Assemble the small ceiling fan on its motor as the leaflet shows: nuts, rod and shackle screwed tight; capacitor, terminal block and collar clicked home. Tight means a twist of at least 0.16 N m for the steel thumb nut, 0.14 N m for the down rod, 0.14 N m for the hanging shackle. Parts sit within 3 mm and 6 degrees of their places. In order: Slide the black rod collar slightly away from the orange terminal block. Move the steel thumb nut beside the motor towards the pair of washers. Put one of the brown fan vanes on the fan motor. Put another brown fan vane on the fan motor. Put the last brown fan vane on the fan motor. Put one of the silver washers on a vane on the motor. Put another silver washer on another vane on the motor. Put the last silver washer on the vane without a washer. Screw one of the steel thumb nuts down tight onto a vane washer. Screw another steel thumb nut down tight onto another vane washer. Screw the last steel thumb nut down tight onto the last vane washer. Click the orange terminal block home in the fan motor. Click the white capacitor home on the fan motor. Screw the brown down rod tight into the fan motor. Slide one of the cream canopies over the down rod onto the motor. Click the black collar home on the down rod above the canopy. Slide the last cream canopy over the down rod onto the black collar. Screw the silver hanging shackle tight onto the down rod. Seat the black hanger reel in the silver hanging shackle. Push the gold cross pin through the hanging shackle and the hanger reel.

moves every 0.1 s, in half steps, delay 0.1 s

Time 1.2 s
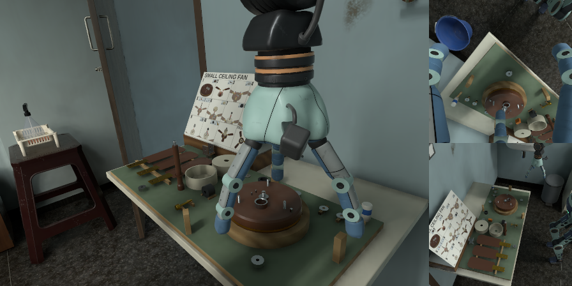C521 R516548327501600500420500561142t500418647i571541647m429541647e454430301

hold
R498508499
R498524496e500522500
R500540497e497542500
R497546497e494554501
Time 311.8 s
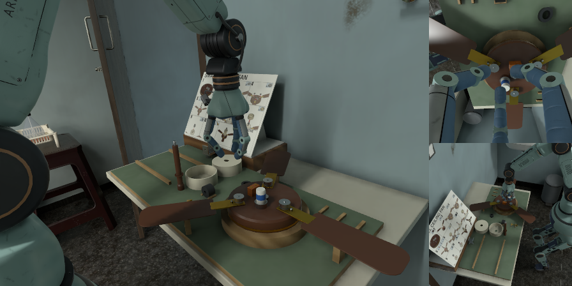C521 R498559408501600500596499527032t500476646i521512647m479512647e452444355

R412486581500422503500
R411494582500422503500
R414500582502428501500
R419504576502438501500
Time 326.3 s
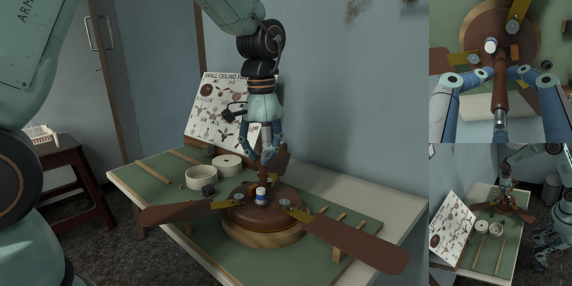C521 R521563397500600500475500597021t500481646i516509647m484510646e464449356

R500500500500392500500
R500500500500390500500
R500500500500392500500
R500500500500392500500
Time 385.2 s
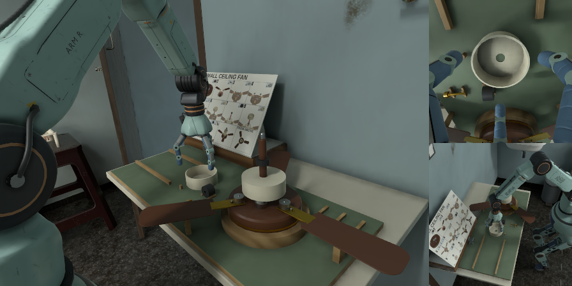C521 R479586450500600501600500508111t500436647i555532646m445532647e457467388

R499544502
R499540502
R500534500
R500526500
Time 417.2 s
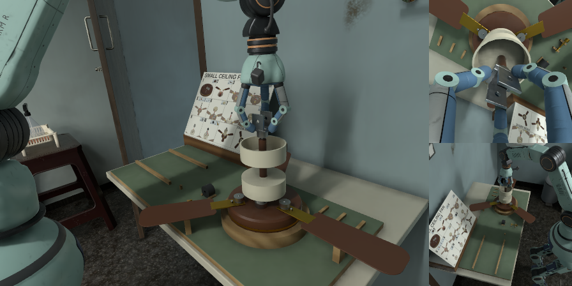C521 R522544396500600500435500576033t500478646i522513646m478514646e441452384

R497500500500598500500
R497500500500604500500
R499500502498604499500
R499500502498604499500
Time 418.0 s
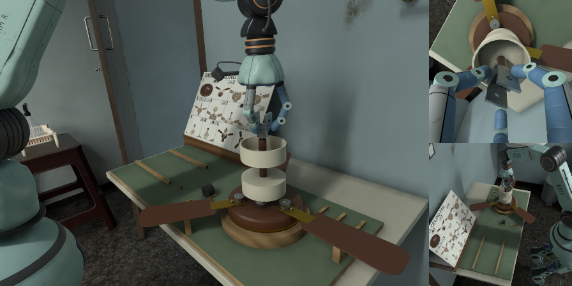C521 R521544397500600500575500567033t500477646i522512645m478514646e440451384

R500500503500604500500t500508497i482496493m518492493
R500502503500606500500
R500500503498606499500
R502500504498604499500
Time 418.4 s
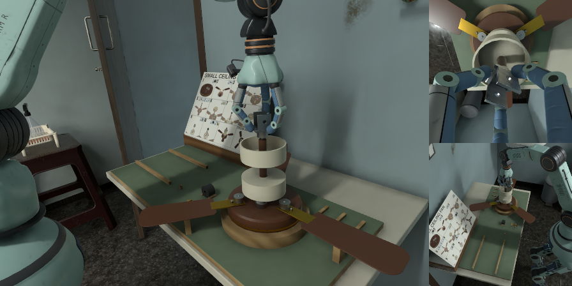C521 R520544397500600500600500495033t500477646i522513645m477514646e440451384

R502502504500606500500
R502502501500606500500
R502502501500604500500
R503502503500604500500
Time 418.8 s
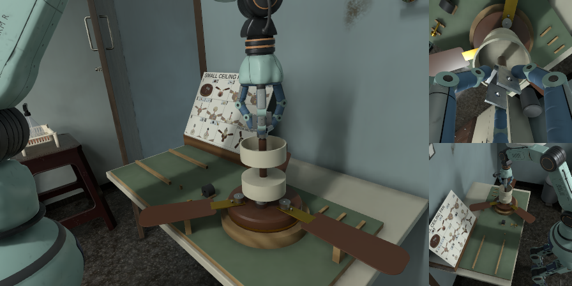C521 R521544398500600500566500425033t500478646i521513645m477514646e441451384

R503502500500604500500
R503502500500606500500
R503502500498606499500
R503502500498606499500
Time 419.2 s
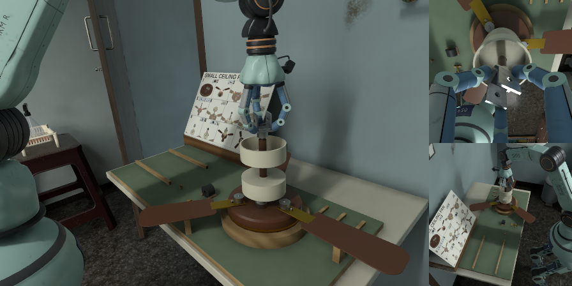C521 R522544398500600500494500400033t500478646i521513645m477514646e441452384

R503502500500606500500
R501502498500606500500i482495493m519492491
R501500498500604500500
R501500498500602500500
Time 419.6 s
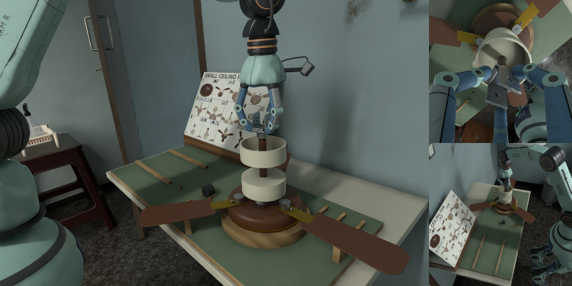C521 R522544397500600501419500442033t500478646i522513646m477514646e441452384

R501502498500574500500
R500502500500532500500
Rm518493492
hold
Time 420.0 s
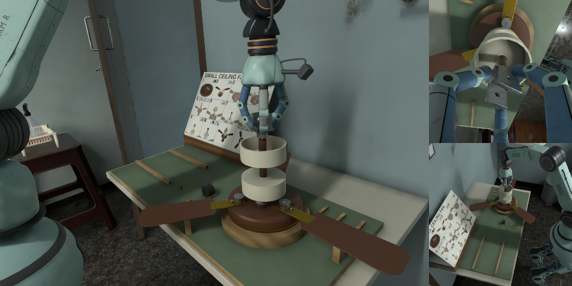C521 R522544397500600501407500462033t500478646i522513646m477514646e441452384

Rt500507497i485495494m517494493
Rt500503499i493498498m508497497
R500502500500496500500t500499500i501500500m499500500
R499502502500492500500t500497500i502501500m498501500
R497502500500488500500t500495500i504502500m497502500
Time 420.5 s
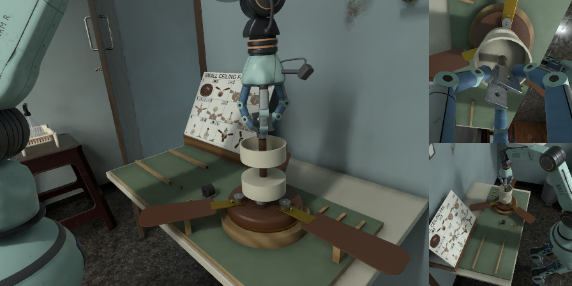C521 R522544397500600501409500459037t500476646i523514646m476514646e441452384

R496500499500480500500t500486500i510506500m490506500
R497500497500468500500i511506500m490506500
R498500499500442500500i507504500m494503500
R500500500500416500500
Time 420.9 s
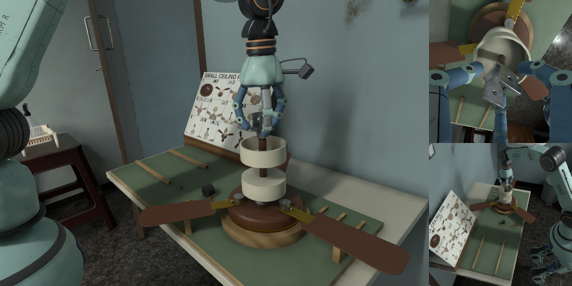C521 R521544397500600500428500430060t500463646i533520646m467519646e441452384

R502500501500402500500t500499501i500500501
R500500500500396500500
R500500500500398500500
R500500500502396501500
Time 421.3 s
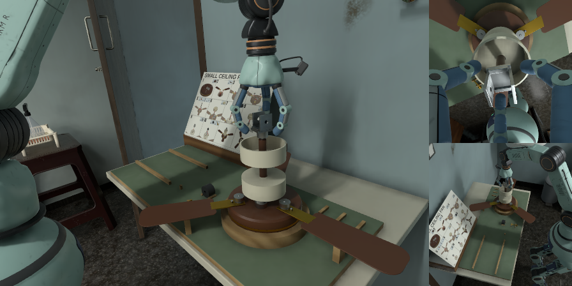C521 R521544397500600500487500401061t500462647i533520647m467519646e441452384

R500500500502398501500
R500500500500398500500
R500500500500398500500
R500500500502398501500
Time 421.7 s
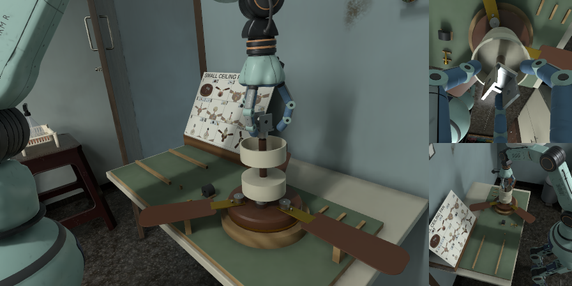C521 R521544397500600500560500420060t500462647i533520647m467519646e441452384

R500500500502398501500
R500500500500396500500
R500500500500396500500
R500500500502398501500
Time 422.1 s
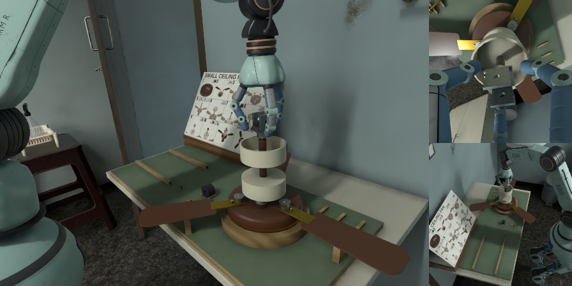C521 R521544397500600500599500484060t500462647i533520647m467519646e441452384

R500500500502398501500
R500500500500398500500
R500500500500396500500
R500500500500398500500
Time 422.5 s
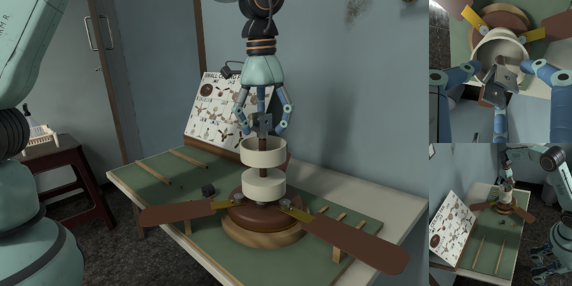C521 R521544397500600500576500565060t500462647i533520647m467519646e441452384

R500500500502396501500
R500500500502396501500
R500500500500396500500
R500500500500400500500
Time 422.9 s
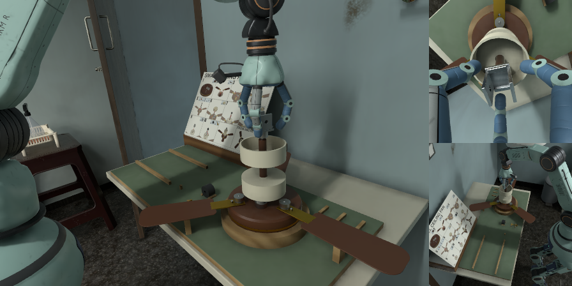C521 R521544397500600500509500600060t500462647i533520647m467519646e441452384

R500500500500398500500
R500500500500398500500
R500500500502398501500
R500500500502398501500
